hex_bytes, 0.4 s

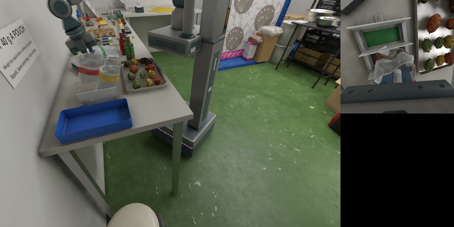R -346 299 694, 24 97 9, 94 -26 24, 16. Base. Camera 1236, 0 66 75, 100 0 0

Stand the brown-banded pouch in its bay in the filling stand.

8037F18178347F97F1E45800800800
